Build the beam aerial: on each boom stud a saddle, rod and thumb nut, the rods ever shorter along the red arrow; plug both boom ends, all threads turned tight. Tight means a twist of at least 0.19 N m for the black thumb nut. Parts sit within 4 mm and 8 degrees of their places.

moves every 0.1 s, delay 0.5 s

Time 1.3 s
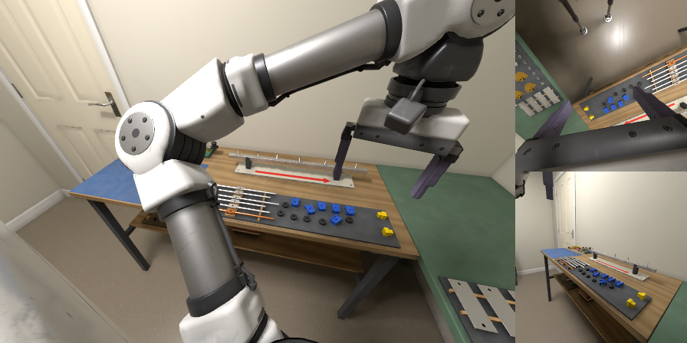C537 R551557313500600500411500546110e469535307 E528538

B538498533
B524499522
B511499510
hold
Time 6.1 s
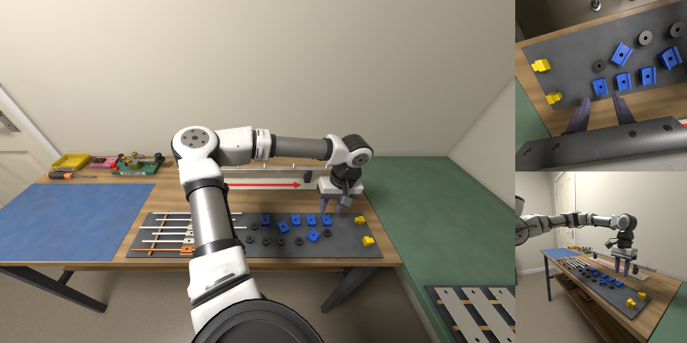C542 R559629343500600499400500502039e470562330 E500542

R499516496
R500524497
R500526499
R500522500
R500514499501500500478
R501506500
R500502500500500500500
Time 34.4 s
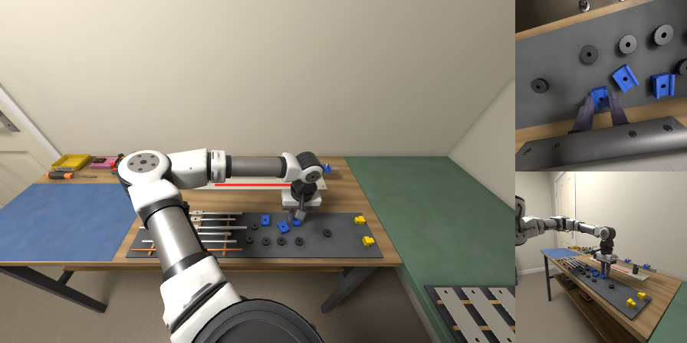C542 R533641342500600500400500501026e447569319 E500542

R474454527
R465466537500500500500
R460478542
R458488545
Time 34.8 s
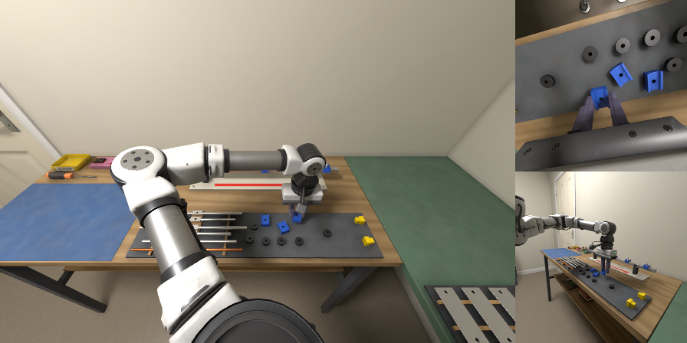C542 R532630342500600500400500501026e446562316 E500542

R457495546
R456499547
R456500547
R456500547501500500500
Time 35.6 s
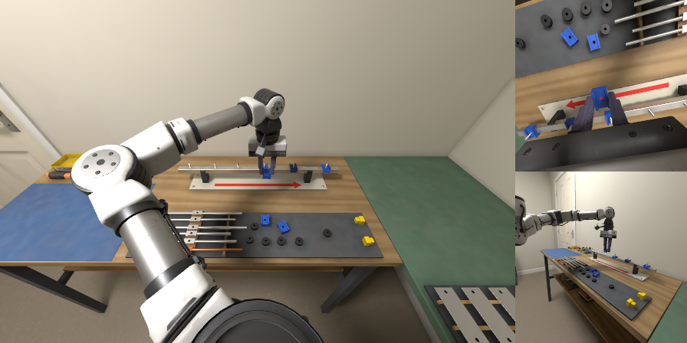C542 R506611370500600499400500501026e439560310 E500542

R486509517
R494507507
hold
hold
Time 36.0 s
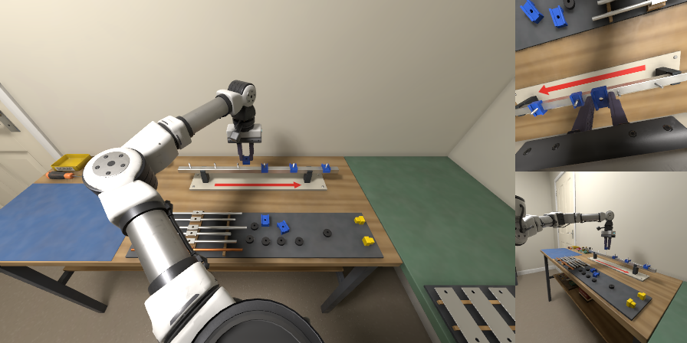C542 R489611389501600499400501501026e441563313 E500542

hold
hold
hold
hold
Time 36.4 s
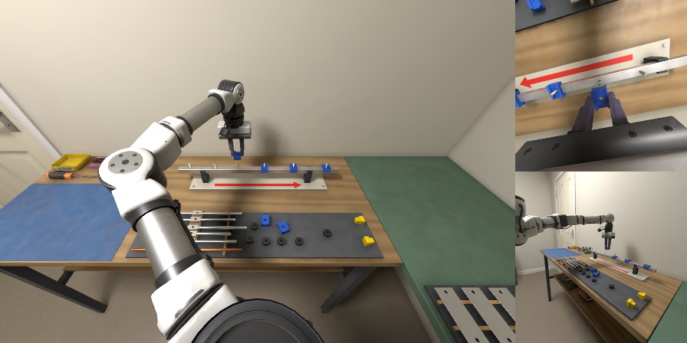C542 R481613397500600499400500501026e443565315 E500542

R500502494
R501505489500499500500
R500507488
R501508492
R500511496
R500513498
R500514500
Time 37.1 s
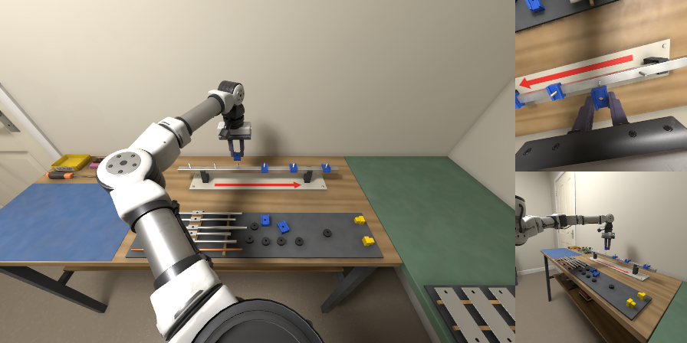C542 R481614395500600500400500501026e443565315 E500542

R500514500
R500514500
R500513500
R500510500
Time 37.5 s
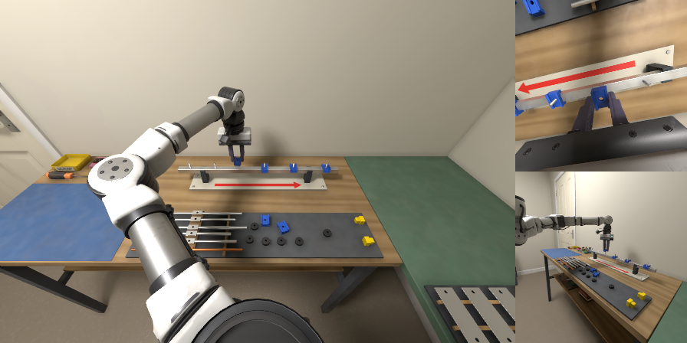C542 R482618392500600500400500500026e440566312 E500542

R500507500
hold
hold
hold
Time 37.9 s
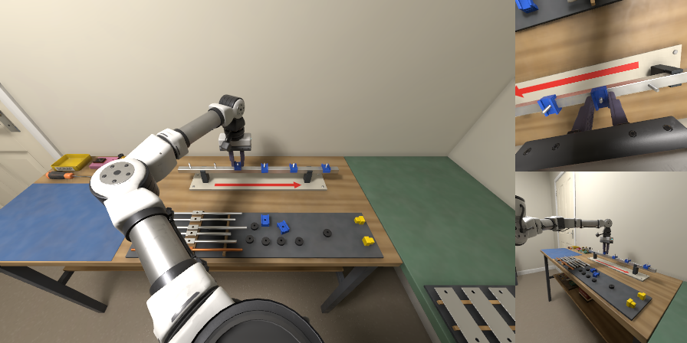C542 R482624392500600500400500501026e439569312 E500542

R500500500500499500512
hold
R500500500500500500500
hold
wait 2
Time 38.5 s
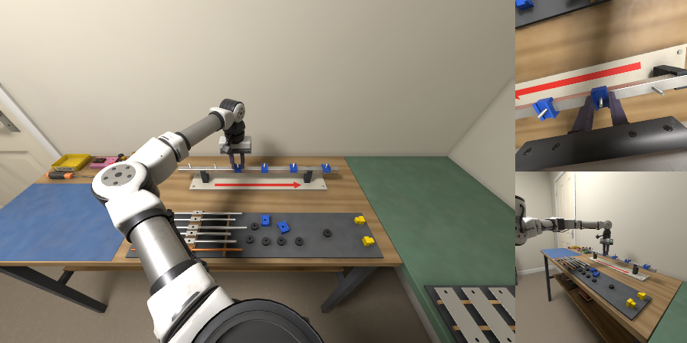C542 R482626392500600500400500500026e439570312 E500542

R500494500
R500483500
R507474491500499500500
R518472475500496500500
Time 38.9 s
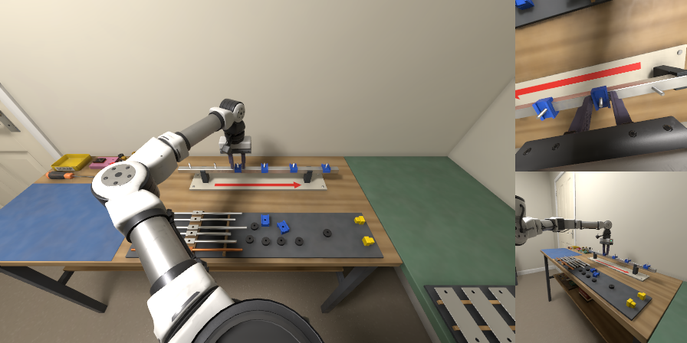C542 R482626392500600500400500500038e439570312 E500542

R529478459500493500500
R535489450500492500500
R538497446499492500500
R539501445499491500500
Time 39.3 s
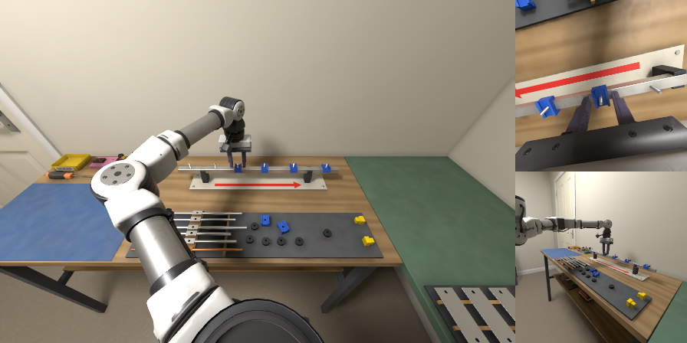C542 R482622392500600500400500500038e439567312 E500542

R539502444499490500500e496488491
R539504444499490500500e499488494
R539509445499490500500e502492499
R538517448499490499500e504496503
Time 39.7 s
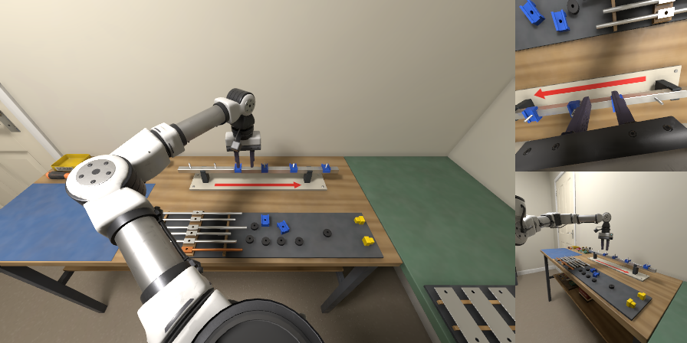C542 R493614376500600501400500491038e435562306 E500542

R533527454499491499500
R526537464499491499500
R517538477500493500500
R508531489500495500500
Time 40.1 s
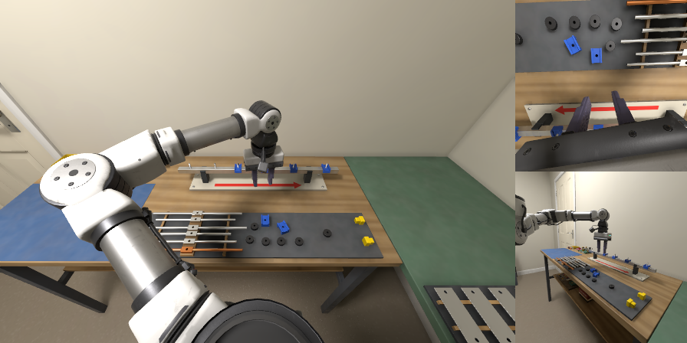C542 R507615356499600500402499479038e434559303 E500542

R502520497
hold
hold
R500500500
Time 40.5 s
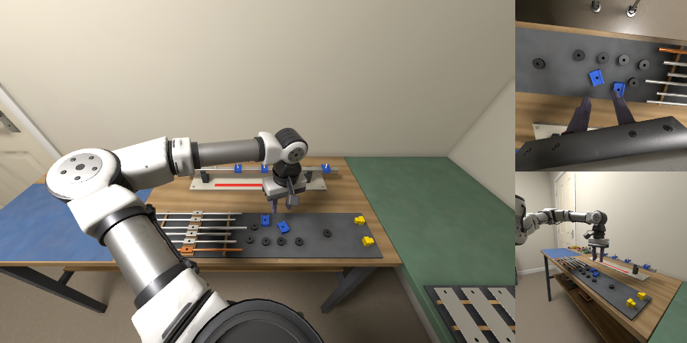C542 R520625338500600500406500467038e436559306 E500542

hold
hold
hold
hold
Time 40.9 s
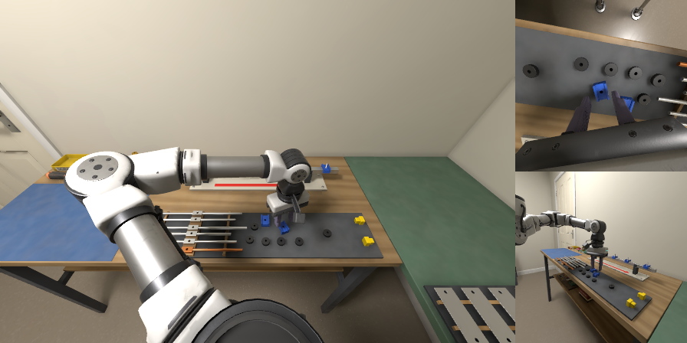C542 R522634335500600500407500463038e437562308 E500542

R500505500
R499510500500499500500
R499515499
R500516500
R501513500
R500509500500500500479
hold
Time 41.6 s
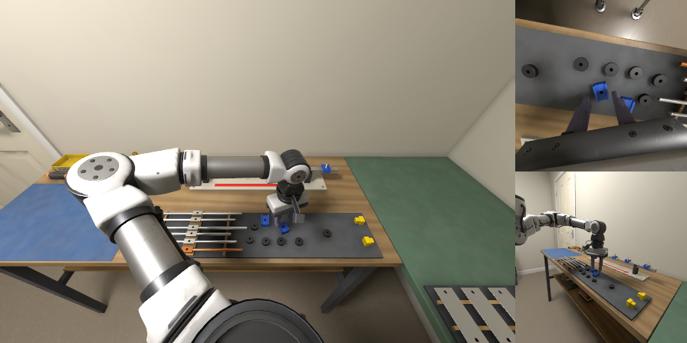C542 R522636335500600500407500462038e437563308 E500542

hold
hold
hold
hold
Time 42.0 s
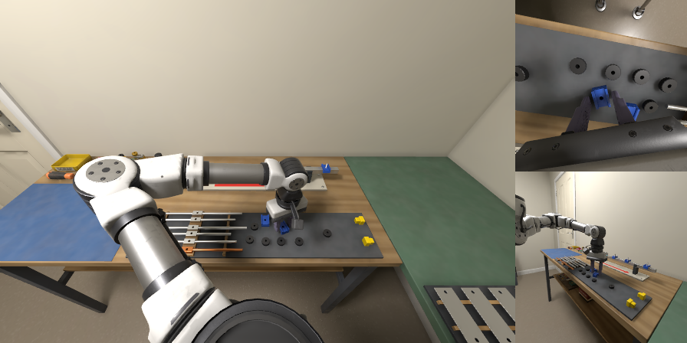C542 R522641335500600500408500462038e437565309 E500542

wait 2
R500490500
R500477501500498500500
R497461502500487500500
R494452505500474500500
R485450513500464500500
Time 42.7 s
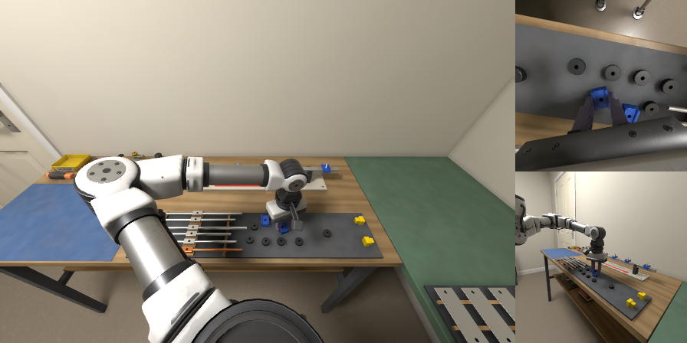C542 R522642335500600500408500462026e437565309 E500542

R475454521499459500500e489490482
R465465529499455500500e487498482
R460476534499451500500
R457486537500448500500e490497485
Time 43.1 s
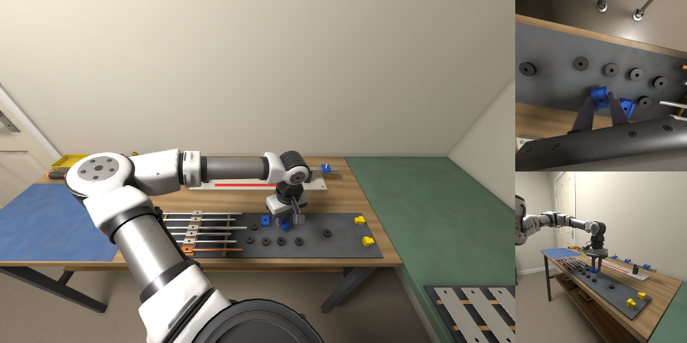C542 R521633335500600500410500456026e436561307 E500542

R455492538500446500500e490506490
R454498539500445500500e493505493
R454500539500444501500
R455500539500445501500
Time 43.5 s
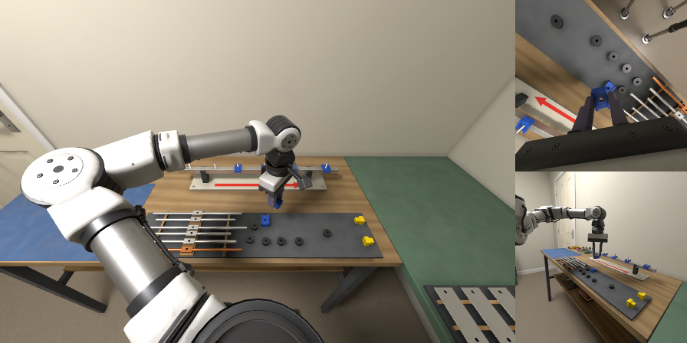C542 R510614345500600499454500411026e432553298 E500542

R454500539500447501500
R454500539501450500500
R455500538501453500500
R458501536500456501500
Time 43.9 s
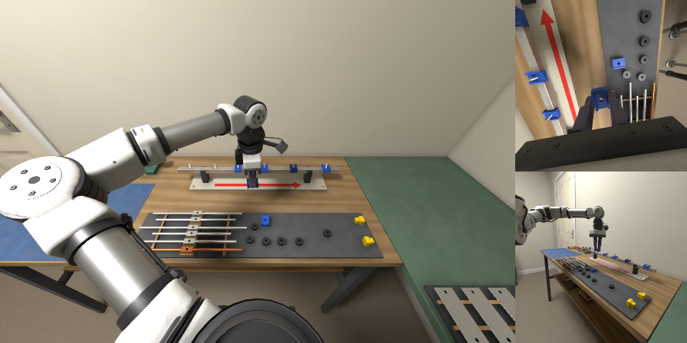C542 R492611360501600499528499404026e429554295 E500542

R463502533500460501500
R474506524500471501500
R484508515501482500500
R494507507501492500500
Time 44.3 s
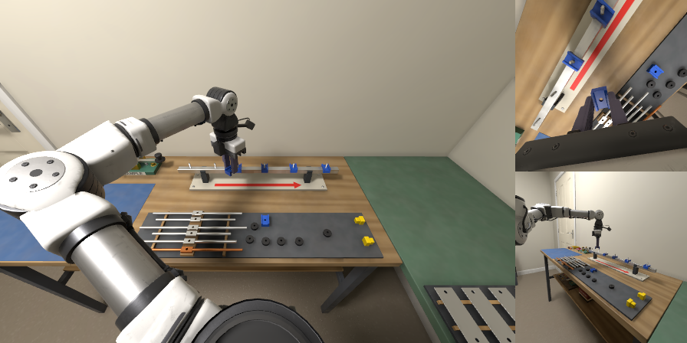C542 R476611374501600499581499441026e430552296 E500542

hold
hold
hold
hold
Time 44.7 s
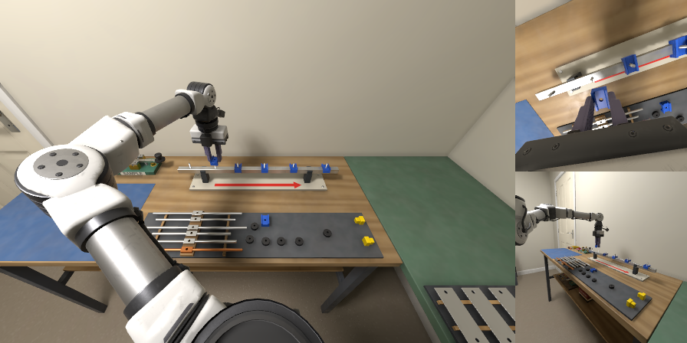C542 R461612386500600499600500492026e434553300 E500542

hold
hold
R499502505
R499505511500499500500
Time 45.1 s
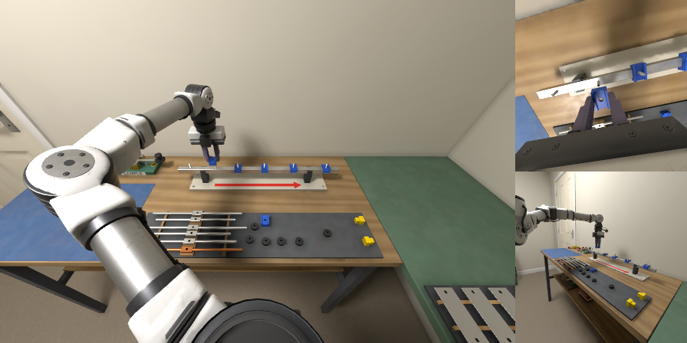C542 R459613388500600500600500499026e434554301 E500542

R499508512
R500509508
R499511504
R500513501500499500500
R500514501
R500514500
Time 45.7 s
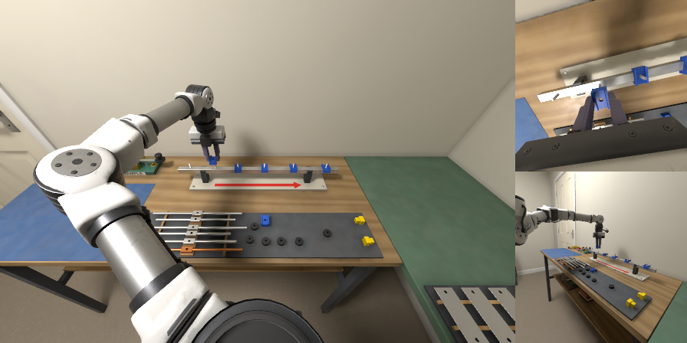C542 R459615391500600500600500499026e435555303 E500542

R500514500
R500513500
R500510500
R500506500
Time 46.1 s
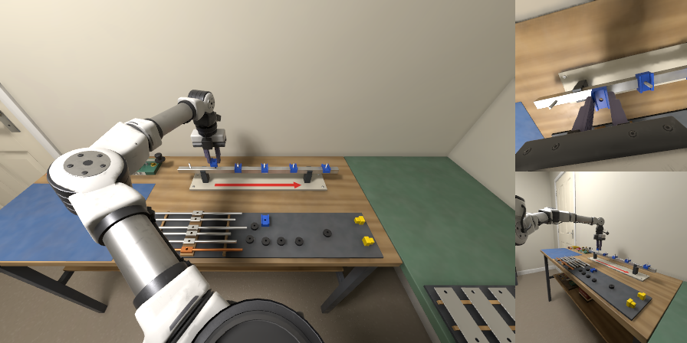C542 R459619392500600500600500500026e435557305 E500542

R500503500
hold
hold
hold
